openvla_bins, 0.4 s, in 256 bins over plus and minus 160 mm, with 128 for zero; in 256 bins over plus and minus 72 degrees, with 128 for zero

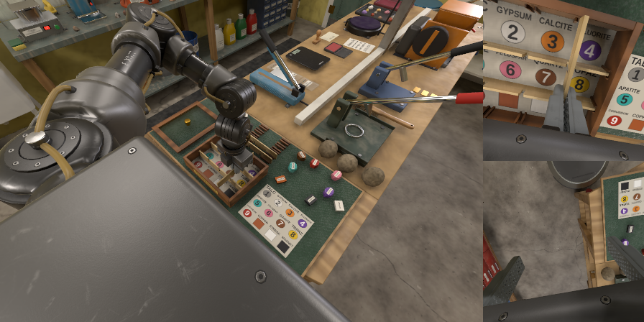R 340 157 214, 0 57 82, -74 -55 38, 110. L -19 27 711, 2 55 83, 71 58 -40, 3. Base. Head 42 55. Camera 681, 0 -57 -82

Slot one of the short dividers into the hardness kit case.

128 128 128 128 128 128 255 129 137 141 127 127 129 0 128 128 128 128 128
